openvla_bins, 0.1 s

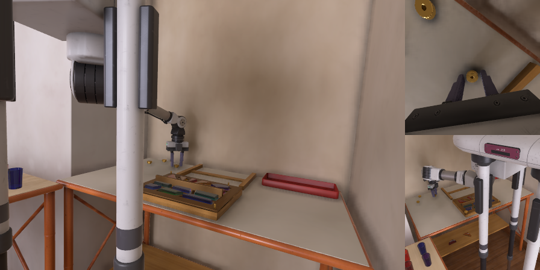R -138 154 1200, -6 99 10, 95 2 32, 37. Base. Camera 297, 6 -99 -10

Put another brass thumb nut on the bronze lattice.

128 128 128 128 128 128 0 128 128 128
